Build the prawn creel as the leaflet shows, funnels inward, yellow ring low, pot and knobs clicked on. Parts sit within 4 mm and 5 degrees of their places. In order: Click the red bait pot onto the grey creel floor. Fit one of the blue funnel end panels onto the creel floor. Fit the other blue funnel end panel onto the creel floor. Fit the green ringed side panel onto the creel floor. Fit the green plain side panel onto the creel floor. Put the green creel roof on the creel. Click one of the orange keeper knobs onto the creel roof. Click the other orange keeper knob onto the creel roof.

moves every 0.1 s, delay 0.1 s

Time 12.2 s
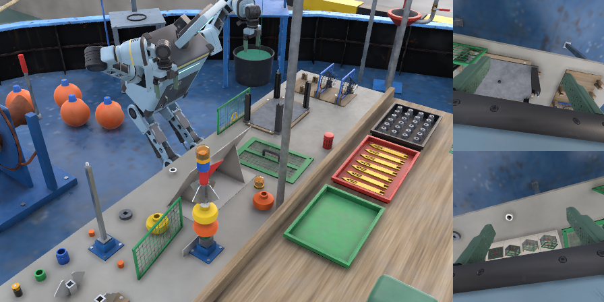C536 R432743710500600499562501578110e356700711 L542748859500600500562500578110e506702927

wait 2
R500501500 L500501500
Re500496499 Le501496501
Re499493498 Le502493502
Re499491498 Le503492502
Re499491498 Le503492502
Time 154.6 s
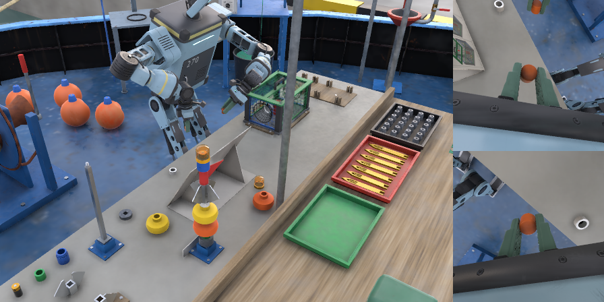C536 R454792706500600500531500405023e393695682 L500774721433571478469500595023e552735807

B500527500
B500526500
B500524500
B501523500
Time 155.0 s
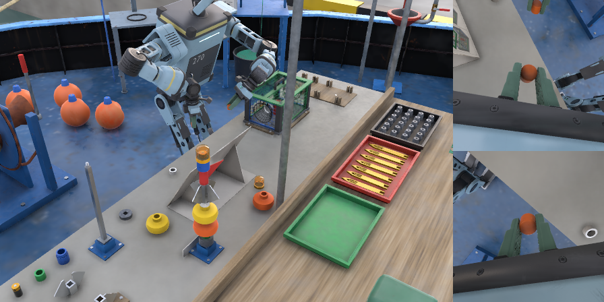C536 R461792715500600500531500405023e400695691 L507774730433571478469500595023e559735816

B501521500
B500519500
B500518500
B500516500
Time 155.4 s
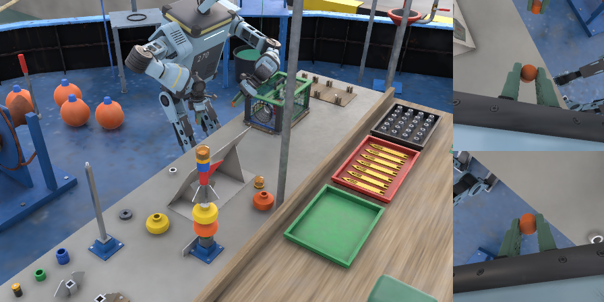C536 R467792722500600500531500405023e406695698 L513774737433571478469500595023e565735824

B500515500
B500513500
B500511500
B500509500
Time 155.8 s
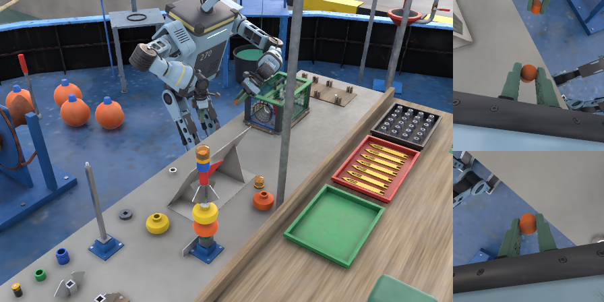C536 R471792727500600500531500405023e410695704 L517774742433571478469500595023e569735829

B500508500
B500506500
B500504500
hold
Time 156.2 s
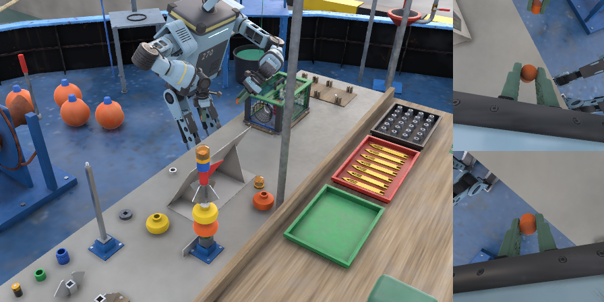C536 R473792730500600500531500405023e412695706 L518774745433571478469500595023e571735832

hold
hold
L506499511500502500500
L513498524500505500500
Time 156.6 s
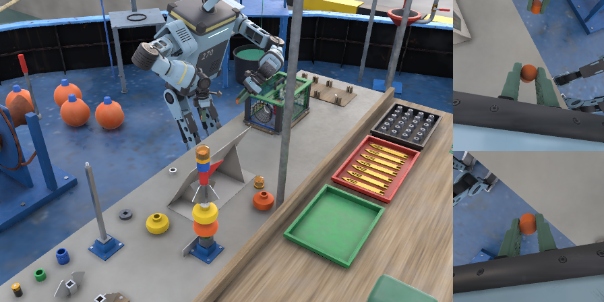C536 R472792730500600500531500405023e412695707 L518774745433571479470500595023e571735832

L521497537500508500500
L525497546500510500500
L527497550500510500500e523499537
L528496551501511501500e521497537
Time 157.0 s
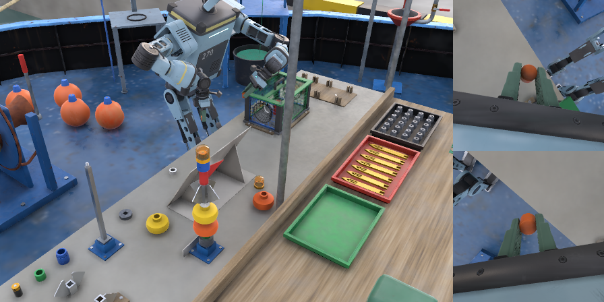C536 R473792730500600500531500405023e412696707 L528773762431571486481501598023e579736843

L528496551501511500500e518496537
L528496551501511500500
L528496551501511500500
L528497551501511500500
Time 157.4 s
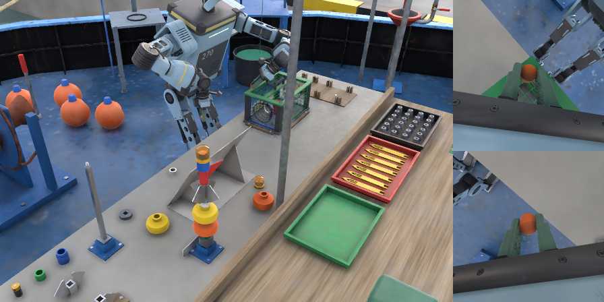C536 R473792730500600500531500405023e412696707 L540771783430571497496500600023e588735859

L529496551500511500500
L529496551500512500500
L529496552501512500500e506491535
L528496552501511500500e504490535
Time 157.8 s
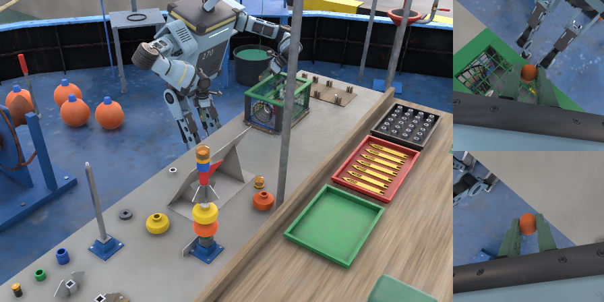C536 R473792730500600500531500405023e412696707 L553769805430571509513501599023e592734875

L529496551501511500500e502491535
L529496551501511501500e501492533
L529496551500511500500
L529496550500511500500e499487532
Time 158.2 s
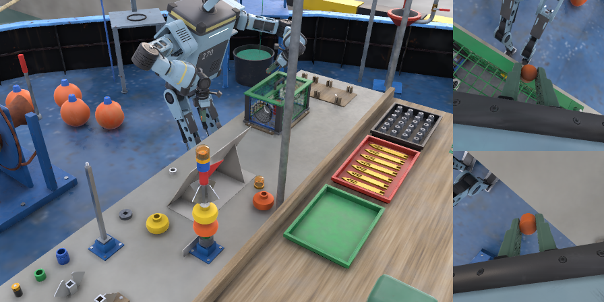C536 R473792730500600500531500405023e412695707 L564768824432571519526500596023e593730890

L529496549501511500500e499477529
L527497547501510500500e498473526
L521497537500508500500e497477521
L515498526500506500500e498485513
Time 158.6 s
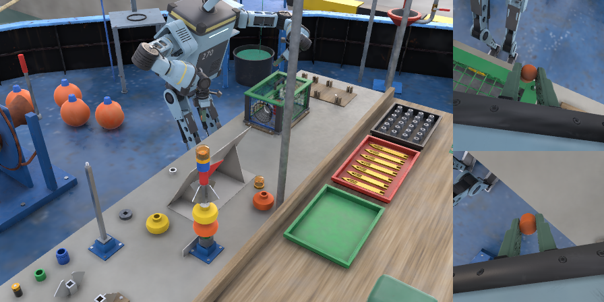C536 R473792730500600500531500405023e412696707 L577766847436571530542500591023e593722904

L508499513e499492506
L503499504
hold
hold
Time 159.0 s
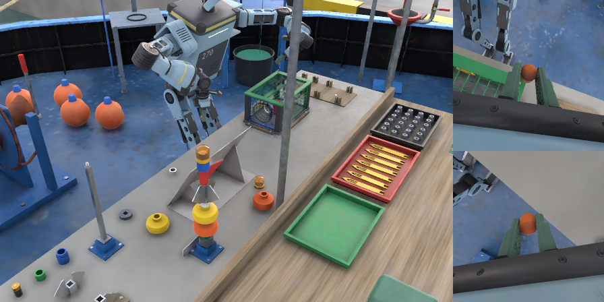C536 R473792730500600500531500405023e412695707 L580766852437571532546500589023e592717908

L501507496
L502514492
L502518492
L501517494
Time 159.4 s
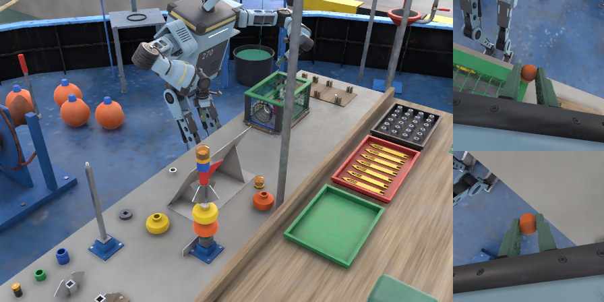C536 R473792730500600500531500405023e412695707 L581769850437571532546500589023e593719906

L501513497
L500510499
L500508500
L500507500
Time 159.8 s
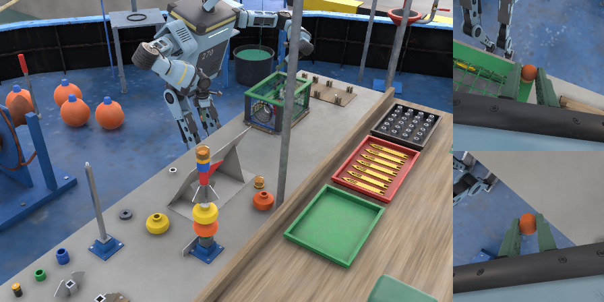C536 R473792730500600500531500405023e412695707 L581775849437571532546500589023e593721903

L500505499
hold
hold
hold
L499505499
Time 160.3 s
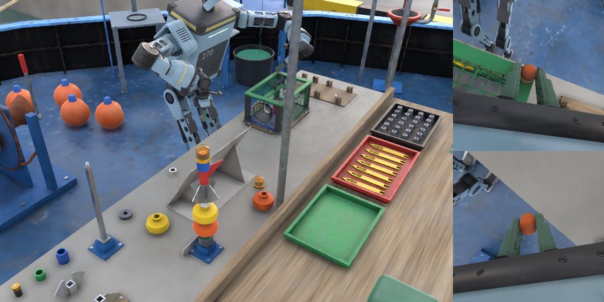C536 R473792730500600500531500405023e412695707 L581776849437571532546500589023e593722903

L498509500
L497511500500500500500
L497511500
L497512500
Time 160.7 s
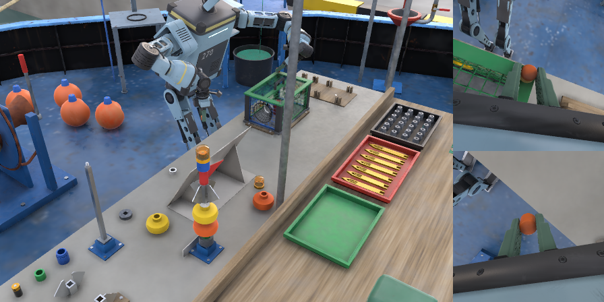C536 R472792730500600500531500405023e413695707 L581778849437571533546499589023e593723903

L496511500
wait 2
L497509499
L498506499
L499504498
L500501498
L500500498
